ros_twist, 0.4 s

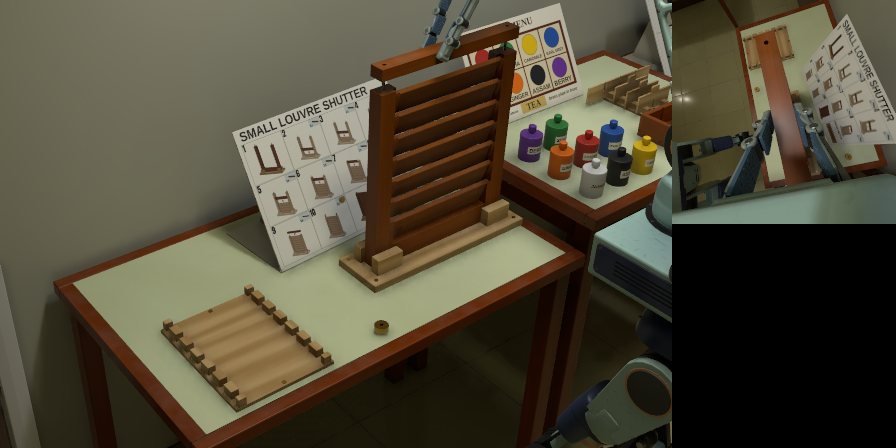R 543 119 460, 0 52 -86, 100 0 0, 33. Base. Camera -685 1302 1169, 66 -51 -55, -61 -80 1

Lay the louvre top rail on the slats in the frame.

twist: {linear: {x: -0.002, y: 0.002, z: -0.024}, angular: {x: 0.00, y: 0.00, z: 0.00}}
gripper: {position: 0.000}
cmd_vel: {linear: {x: 0.000, y: 0.000}, angular: {z: 0.000}}
